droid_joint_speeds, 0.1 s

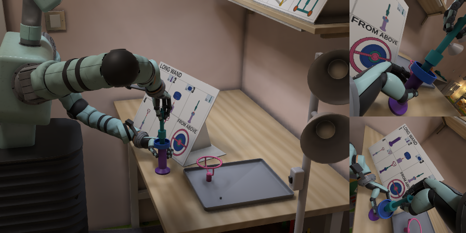R joints 108 74 -100 128 83 -47 59, 455 -123 949, -2 -1 -100, 74 67 -2, 5, tips 11 31 104, 17 51 105, 3 45 104. L joints 30 17 -50 92 7 -11 108, 457 -117 803, -1 -99 -17, -100 1 0, 23, tips 13 -21 104, 20 -56 105, 4 -57 105. Torso joints 204. Base. Camera 155 -1522 1555, 22 89 -39, 97 -24 0

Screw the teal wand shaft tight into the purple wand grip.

[0.30, -0.55, -0.11, 0.20, 0.02, -1.78, 3.19, 1.00, 0.013, 0.004, -0.005, 0.000, 0.000, 0.000, 0.000, 0.000, 0.000, 0.00, 0.00, 0.00, 0.00, 0.00, 0.00, 0.00, 0.90, 0.000, 0.000, 0.000, 0.000, 0.000, 0.000, 0.000, 0.000, 0.000, 0.000, 0.000, 0.000, 0.00]
